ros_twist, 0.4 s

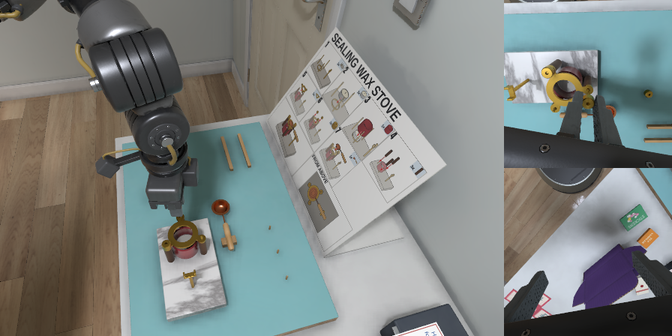R 451 -125 362, 0 0 -100, 36 93 0, 110. L 429 354 141, 0 0 -100, 8 100 0, 15. Base. Camera 512 15 663, 9 62 -78, 100 -9 4

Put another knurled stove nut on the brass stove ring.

right_twist: {linear: {x: 0.000, y: 0.000, z: 0.000}, angular: {x: 0.00, y: 0.00, z: 0.00}}
right_gripper: {position: 0.110}
left_twist: {linear: {x: -0.002, y: -0.001, z: -0.014}, angular: {x: 0.00, y: 0.00, z: 0.00}}
left_gripper: {position: 0.009}
cmd_vel: {linear: {x: 0.000, y: 0.000}, angular: {z: 0.000}}
